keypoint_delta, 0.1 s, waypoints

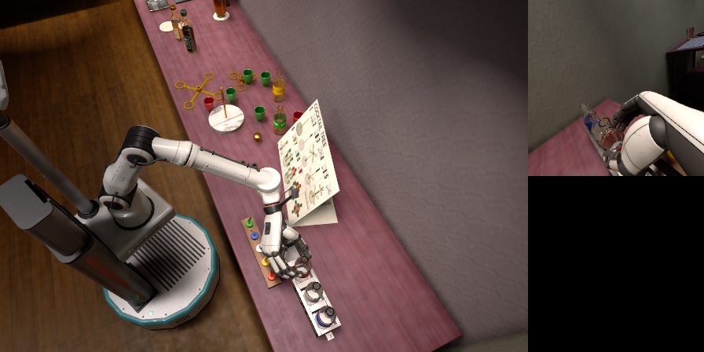R 112 1102 348, 67 60 -44, -55 0 -84, 48, tips 21 32 177, 34 100 178, 9 102 178, -14 61 80, -31 59 73. Base. Camera 1235, -1 85 53, 100 1 0

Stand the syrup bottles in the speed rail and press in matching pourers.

R500521501493501488509501512t501522495i499490498m500488497r499500500l501499502 B500501500
